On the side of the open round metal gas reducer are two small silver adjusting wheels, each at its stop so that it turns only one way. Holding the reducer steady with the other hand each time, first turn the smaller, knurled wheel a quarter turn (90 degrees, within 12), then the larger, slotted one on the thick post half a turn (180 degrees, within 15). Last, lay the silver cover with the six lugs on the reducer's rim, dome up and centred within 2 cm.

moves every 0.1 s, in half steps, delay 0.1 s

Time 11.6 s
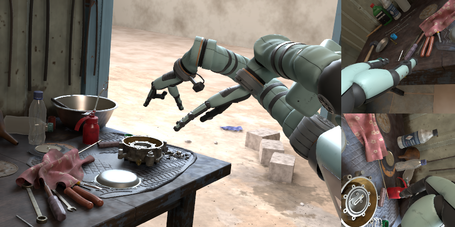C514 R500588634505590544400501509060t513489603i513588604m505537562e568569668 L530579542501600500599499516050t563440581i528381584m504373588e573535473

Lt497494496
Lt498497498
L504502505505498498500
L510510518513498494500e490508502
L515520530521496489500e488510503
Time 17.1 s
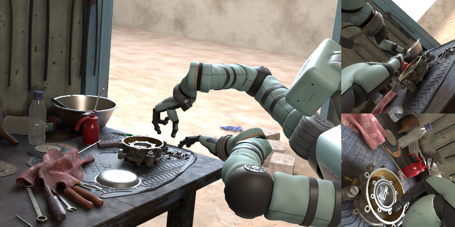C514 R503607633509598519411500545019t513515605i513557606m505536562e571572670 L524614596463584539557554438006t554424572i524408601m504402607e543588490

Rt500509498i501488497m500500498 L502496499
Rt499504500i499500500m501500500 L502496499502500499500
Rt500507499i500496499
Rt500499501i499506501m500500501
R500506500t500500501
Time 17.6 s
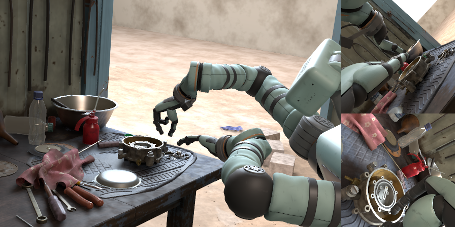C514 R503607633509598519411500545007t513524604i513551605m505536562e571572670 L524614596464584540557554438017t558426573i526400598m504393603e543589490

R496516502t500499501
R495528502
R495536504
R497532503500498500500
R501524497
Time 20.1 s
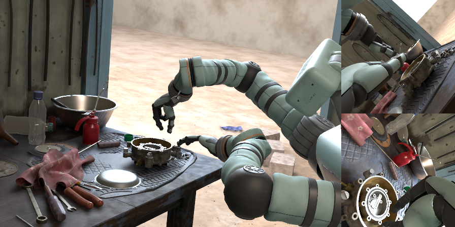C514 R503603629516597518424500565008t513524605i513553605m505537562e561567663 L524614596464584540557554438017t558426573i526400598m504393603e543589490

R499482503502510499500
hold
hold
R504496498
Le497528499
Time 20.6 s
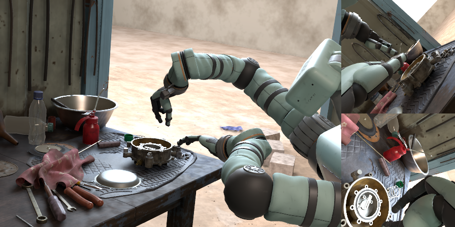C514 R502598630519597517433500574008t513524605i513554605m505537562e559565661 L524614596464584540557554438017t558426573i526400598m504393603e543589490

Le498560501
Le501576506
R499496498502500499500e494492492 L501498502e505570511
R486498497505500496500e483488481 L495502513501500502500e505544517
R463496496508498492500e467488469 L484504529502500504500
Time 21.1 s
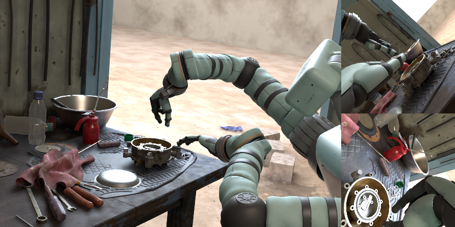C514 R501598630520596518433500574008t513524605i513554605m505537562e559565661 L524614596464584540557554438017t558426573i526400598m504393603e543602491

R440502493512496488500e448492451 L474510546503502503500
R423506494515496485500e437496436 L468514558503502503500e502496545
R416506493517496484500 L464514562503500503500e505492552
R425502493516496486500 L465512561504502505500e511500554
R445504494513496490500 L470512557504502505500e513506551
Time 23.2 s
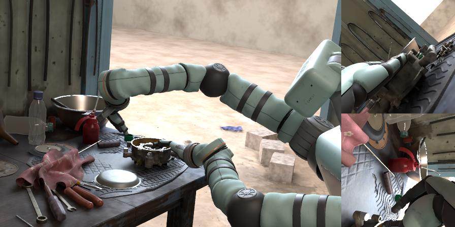C514 R474609630548583530446501584008t513525605i513554605m505537562e535566632 L507628623461581544554558439017t558426573i526400598m504393603e549610516

R501536502506530493500 L504518498e502500499
R504534505504526494500 L502520499500500500500e501502502
R507528506501520497500 L500522500i500505503m500504502e501504502
R511520506502514499500 L500520500i500508505m500507503
R516512506500508500500 Li500511506m500509505
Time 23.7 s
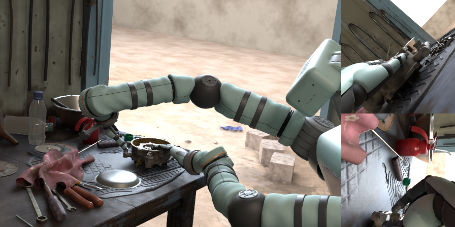C514 R475619631558579520469500595008t513525605i513554605m505537562e529572620 L507631623460580545553561440025t558426573i526392592m505386599e549610516

R515506504500504500500 Li500514508m500511506
R512502503 Li500516508m500513506
R510500502 Li500517509m500514507
Li499519510m500515507
Li499520510m499516508
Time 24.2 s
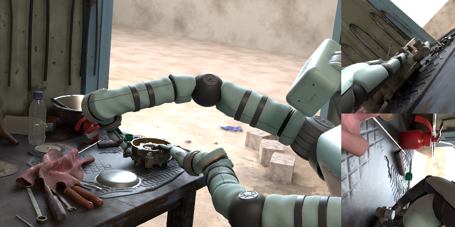C514 R477621632559579518471499596007t513525605i513553605m505537562e530572622 L507631623460579546553561441024t558426573i526392592m505387599e549611516

R504496500 Li499522510m499517508
Li499523510m499518509
Rt500504499i500498500 Li499524510m499518509
Rt500506499i500496500 Li498525510m499519509
Li498526511m499520509
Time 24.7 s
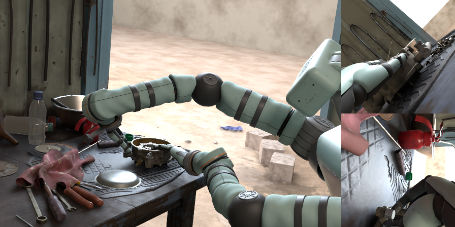C514 R478621632559579518471499596007t513525605i513552605m505537562e530572623 L507631623459579546552562441022t558426573i526394594m505389600e549611516

Rt500504500i500501500 Li498526510
Rt500499500i500499500 Li498527510m499520508
Rt501509497i502489496m500500499 Li498528510m499520508
Rt502519492i503479491m500500497 Lm499521508
Rt503522490i504478489 Li498529510
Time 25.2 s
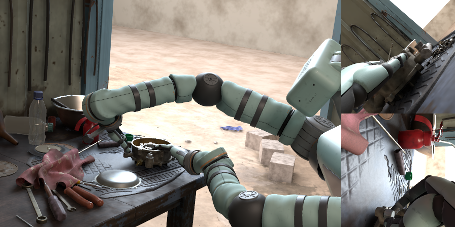C514 R478621632559579518471499596000t513530604i514549605m505537562e530572623 L507630623459578547552562441020t558426573i526396595m505391602e549611516

Rt501515494i501486494m500500497 Li498530510m499521508
Rt501516494i501485494m500500497 Lm499521507
Rt501514495i502487495 Li498531509m499522507
R500496500t502510496i502490496m500500497 Li498531509
Li498532509m499521507
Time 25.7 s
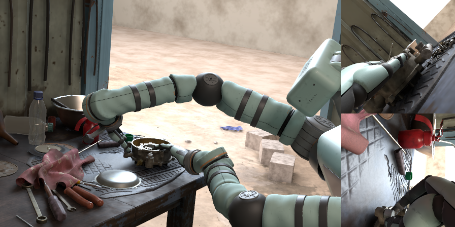C514 R478621632559579518471499596000t513530604i513548605m505537557e530572623 L507630623459578547552562441019t558426573i526397596m505392602e549611516

Rt502512496i502489496m500500498
Rt502516494i502487495m500500498 Li498532509m499521507
R500496500500498500500t503520492i503483493m500500498 Li498533509
R499496498500488500500t503523490i504481491m500500498
R498496496500478500500t503525488i504479489m500501498
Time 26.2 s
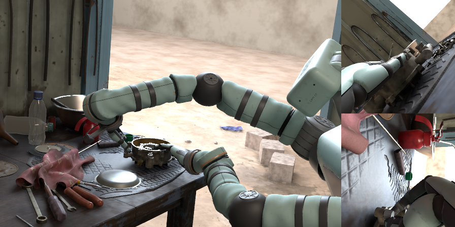C514 R478621632559579519470499595000t513530604i514547605m505537554e530571623 L507630623459578547552562441018t558426573i526398596m505393603e549611516

R498496496500472500500t504526487i505478488 Li497534508
R498496496500472500500 Lm499521507
R499496498500472500500t503525488
R497496499500474500500 Lm499520507
R497496497498482501500
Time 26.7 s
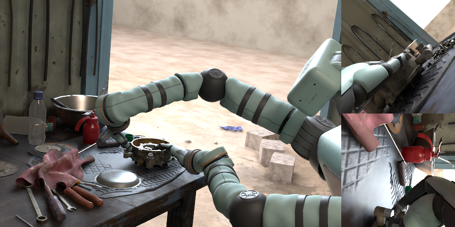C514 R478621632553579532449499586000t512531603i514546604m505538553e533570631 L507630623459578547552562442017t558426573i525399596m504394603e549611516

R497496497
Lm499519507
hold
hold
Li498533508
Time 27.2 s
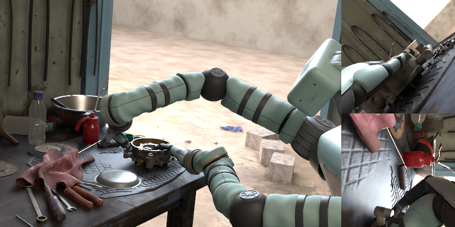C514 R478621632550579536442500582000t513531603i514545604m505538553e534570633 L507630623459578547552562442017t558426573i525399597m504394603e549611516

Lm499519507
hold
Lm500518507
hold
Lm500518506
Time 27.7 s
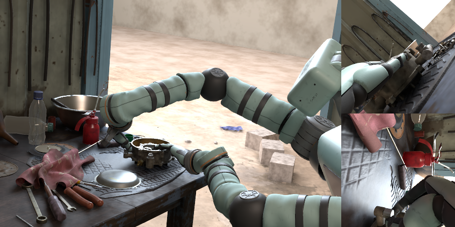C514 R478621632550579536442500582000t513531603i514545604m505538553e534570633 L507630623459578547552562442017t558426573i526399597m504394604e549611516

hold
hold
hold
Rt504524488i504480489 Lm499517506
hold
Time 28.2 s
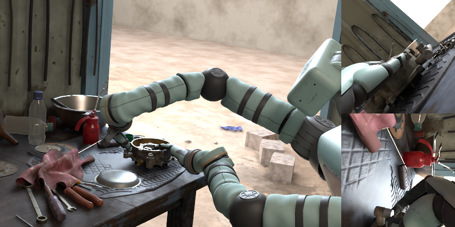C514 R478621632550579535442500582000t513531603i514545604m505538553e534570633 L507630623459578547552562442017t558426573i526399597m505394603e549611516

R497496497500490500500
R496496495500478500500
R497496497500472500500
R497496497500472500500 Lm500516505
R496498495500472500500
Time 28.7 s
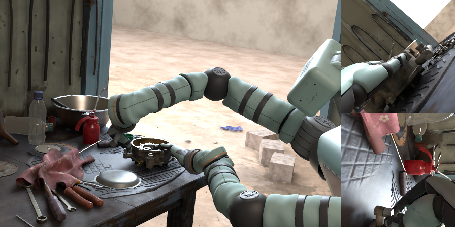C514 R478621632544579543430500572000t514531603i514546604m505538553e536571637 L507630623459578547552562442017t558426573i526399597m504394603e549611516

R498498495501472502500
R497498497501480502500
R495498498500492500500
Lm500515506
hold
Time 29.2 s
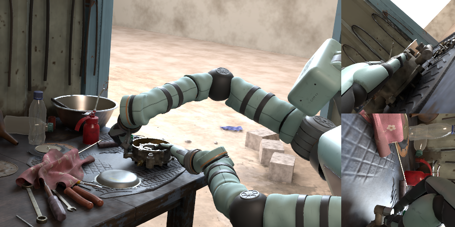C514 R478621632536579550420499560000t515532603i514546604m505538553e539572642 L507630623459578547552562442017t558426573i526399596m505394603e549611516

hold
hold
Lm499515506
hold
hold
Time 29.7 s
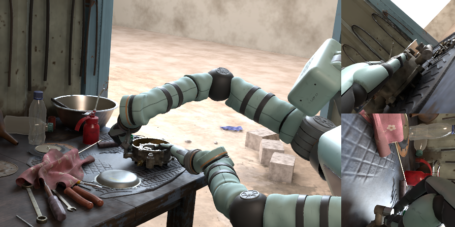C514 R478621632536579549420500560000t515532603i514546604m505538553e538572642 L507630623459578547552562442017t558426573i526399596m505394603e549611516

hold
Lm500514505
hold
Rt500523489
Li498534508
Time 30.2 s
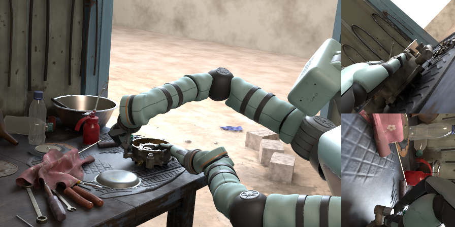C514 R478621632536579549420500560000t515532603i514546604m505538553e538572642 L507630623459578547552562442017t558426573i526399596m505394603e549611516

hold
hold
hold
hold
hold
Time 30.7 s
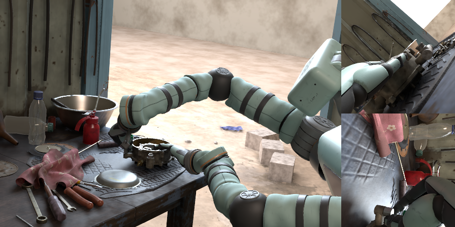C514 R478621632536579549420500560000t515532603i514546604m505538553e538572642 L507630623459578547552562442017t558426573i526399596m505394603e549611516

Lm500513505
hold
hold
hold
hold
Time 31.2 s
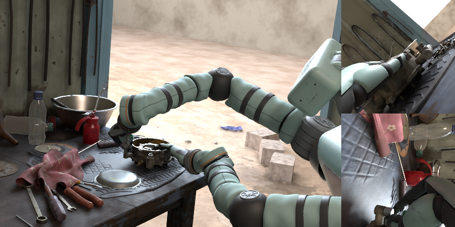C514 R478621632536579549420500560000t515532603i514546604m505538553e538572642 L507630623459578547552562442017t558426573i526399596m505394603e549611516

hold
Lm499512505
hold
Rt499523489i504479488
hold
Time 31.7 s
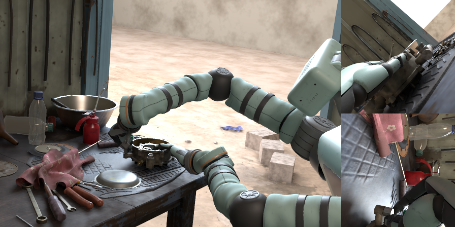C514 R478621632536579549420500560000t515532603i514546604m505538553e538572642 L507630623459578547552562442018t558426573i526399596m505393603e549611516

hold
hold
hold
hold
hold
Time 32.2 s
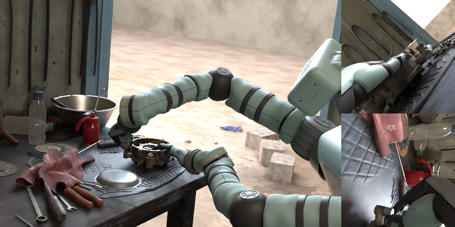C514 R478621632536579549420500560000t515532603i514546604m505538553e538572642 L507630623459578547552562442018t558426573i526399596m505393603e549611516

hold
hold
Lm500512505
hold
hold
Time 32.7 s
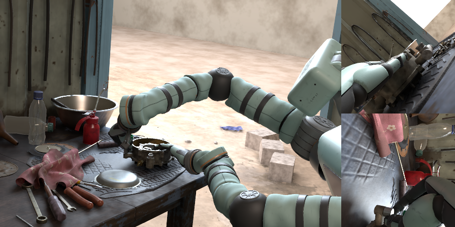C514 R478621632536579549420500560000t515532603i514546604m505538553e538572642 L507630623459578547552562442018t558426573i526399596m505393603e549611516

Rt498523489
hold
hold
Lm499511505
hold
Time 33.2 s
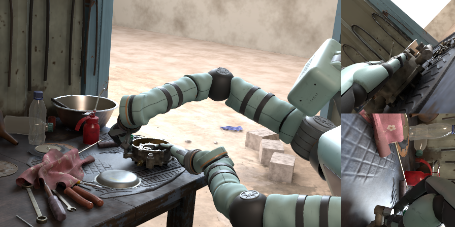C514 R478621632536579549420500560000t515532603i514546604m505538553e538572642 L507630623459578547552562442018t558426573i526399596m505393603e549611516

hold
hold
hold
hold
hold
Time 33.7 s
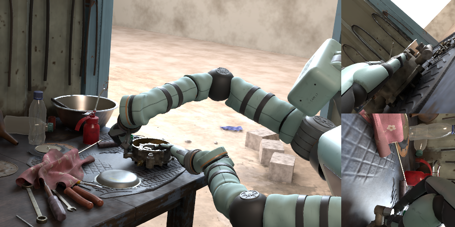C514 R478621632536579549420499560000t515532603i514546604m505538553e538572642 L507630623459578547552562442018t558426573i526399596m505393603e549611516

hold
hold
Rt497523489i504478488
hold
hold
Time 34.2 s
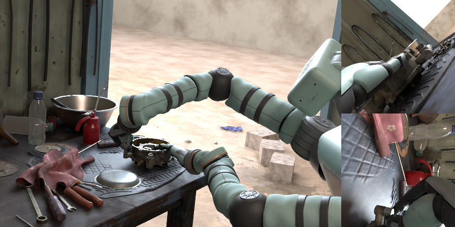C514 R478621632536579549420499560000t515532603i514546604m505538553e538572642 L507630623459578547552562442018t558426573i526399596m505393603e549611516

hold
Lm500511505
hold
Rt499520491i504480489
Rt498510496i502490496 L500526500m500512504
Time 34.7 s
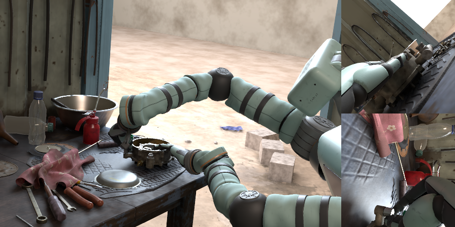C514 R478621632536579549420499560000t515532603i514546604m505538553e538572642 L507630623459578547552562442018t558426573i526399596m505393603e549611516

Rt500499500i500501500 L500530500e501490506
L500532500e500486504
Rt500498500i500501500 L500532500e501488506
R498498496t500499500i500501500 L500534500e501492506
R499498494i500501500 L500534500
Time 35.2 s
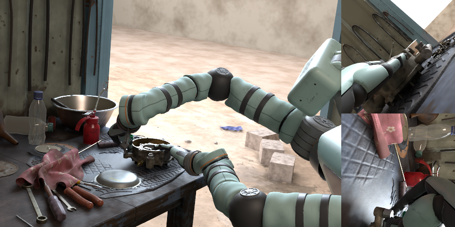C514 R478620632536579550420499560002t514529604i514549605m505538553e538572642 L507630623459578548552563442019t558426573i526397595m505392602e549610515

R497496493500510500500i500501499 L500536500
R493494494500522500500 L500536500m499514507
R492494497499530498500 L500536500m499515507
R490494498499532498500 Lm499517508
R491494500500530500500i500499500
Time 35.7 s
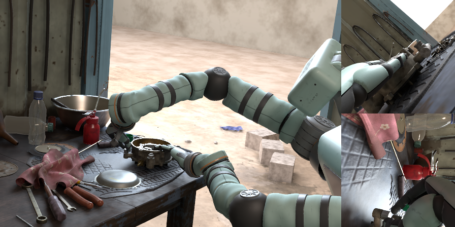C514 R477619630545579542431500573003t514528603i514551604m505538553e535570637 L507631623458577548552563443022t558426573i527394594m505389601e549610515

R495498502500530500500t500499500i500501500m500499504 Lm499519508
R496500506500530500500t499498501i499502501m500499503 Lm498520508
R496502506500530500500t499497501m500499507 Lm498521509
R501504506500530500500i500502501m500500504
R504506509500530500500i500501500m500500503 Lm498522509
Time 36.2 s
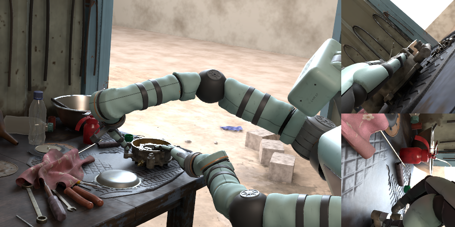C514 R476619630554579529453500588005t514527604i513552605m505537556e531570626 L507631623458577548552564443021t558426573i526395594m505390601e549610515

R506506508500522500500t499499500m500500502
R507506506m500500502 Lm498523509
R505506502 Lm498524509
Ri499501501m500500502
R502504504500500500500 Lm498525509
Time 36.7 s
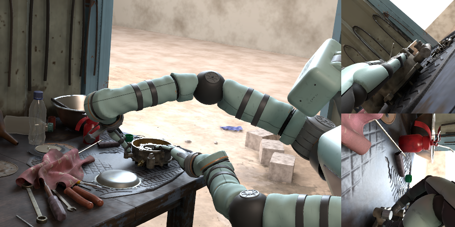C514 R478620630558579521467500594007t513525604i513552605m505537561e530571623 L507631623458577548551564442021t558426573i526395594m505390601e549610515

Lm498526509
Ri499502500
Lm498527509
hold
Ri499504501 Lm498528509
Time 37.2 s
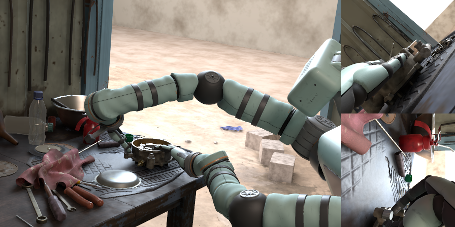C514 R478620631558579521467499594006t513525604i513552605m505536562e530571623 L507631623458577548551564442021t558426573i526395594m505390601e549610515

hold
Lm498528509
Ri499505501 Lm498529509
hold
Lm498530509
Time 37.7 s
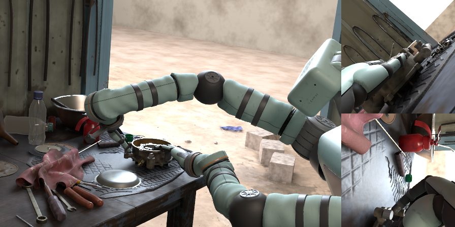C514 R478620631558579521467499594007t513525604i513552605m505536562e530571623 L507631623458577548551564442021t558426573i526395594m505391601e549610515

Ri499505501
Lm498530510
Ri499506501 Lm498531510
hold
Lm498532509
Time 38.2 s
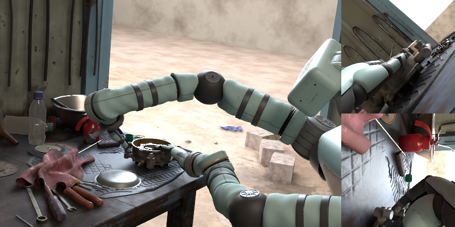C514 R478620630558579521467499594007t513525604i513552605m505536562e530571623 L507631623458577548551564442020t558426573i526395594m505391602e549610515

hold
hold
Ri498506501 Lm498533509
hold
R500502504i498507501
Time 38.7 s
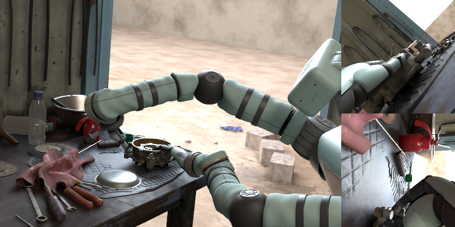C514 R478620630558579520467500594007t513525604i513553605m505536562e530571623 L507631623458577548551564442020t558426573i526396595m505392602e549610515

R499502503 L499500503500500500500i498535510m498530509
hold
Ri499505501 L500512500i498528506
Ri500499500 Li498524505m498518504
Rt500501500i501496499 Li498522505m498515504
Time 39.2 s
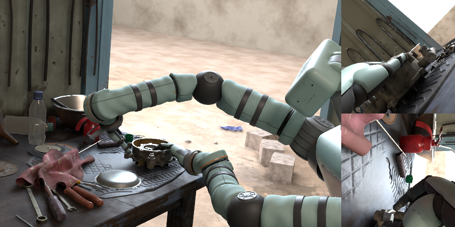C514 R477621631558579520467500594011t513524604i512559606m505536562e530570623 L507629624457575551549567444010t558426573i526405599m504401607e548611515

Ri501494499 Li499520505m499513504
Ri501494499 Li499519505m499510503
Rt500502499i500496499 Li499517505m499509503
Rt501506498i501494498m500500499 Li499516505m499507502
Rt501508498i501493498m500500497 Li500515505m499505502
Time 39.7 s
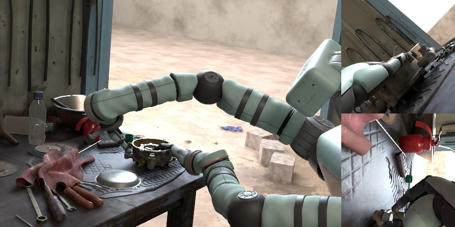C514 R478620631558579521467500594009t512524605i513554605m505536562e530570623 L507629623457575550550566444011t558426573i525404599m504400606e549611515

Rt501508498i501493498 Li500514505m499504501
R502498499t501510498i501493498m500500497 Li500514504m499503501
Rt501510497i501495498m500500497 Li500513504m499502500
Rt501509498i500496499 Li500513504m499501500
Rt501506499i500498500m500500497 Li500512504m499500500
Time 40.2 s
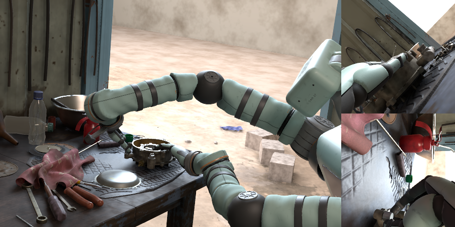C514 R478620631558579521467500594003t513527604i514548604m505537558e530570623 L507629623457575550550566444014t558426573i526402598m504397605e549611515

Rt500504499i499500500 Lm499499500
Rt501503499i500501500 Li500512505m499499499
Rt500502499i499502500 Li500511505m500499499
Rt501501500i500503501m500500501 Lm500498499
Rt500501500m500500502 Li500511505m500498499
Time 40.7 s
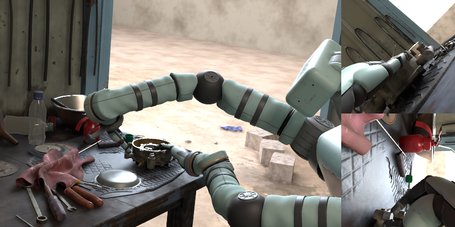C514 R478620631558579521467500594004t513526604i513550604m505537555e530570623 L507630623457576550550565443017t558426573i526400597m504394603e549611515

Rt500499500i499503501m500500503 Lm500498499
L500508500i500511505m500498499
Rm500500502 Li500510505
Ri500502500m500500502 Li500510504
hold
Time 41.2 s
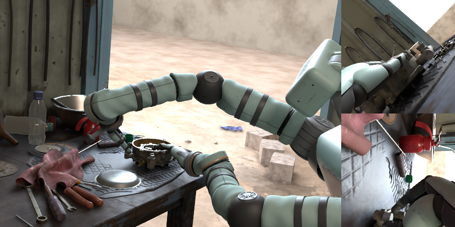C514 R478620631558579521467500594007t512524604i513552605m506536558e530570623 L507630623457576550550565443019t558426573i526399597m504391602e549611515

Rm500500502
Rm500500502
Ri499502501 Li499510504
Rm500500502 Li499509504
hold
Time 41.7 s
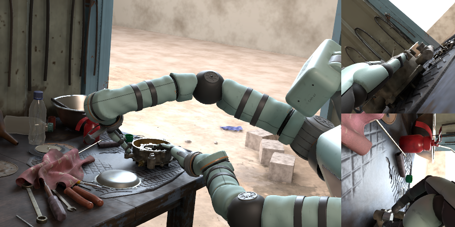C514 R478620631558579521467500594008t512525604i513553605m506536561e530570623 L507630623457576550550565443019t558426573i526399596m504391602e549611515

hold
hold
hold
Li500509505
hold
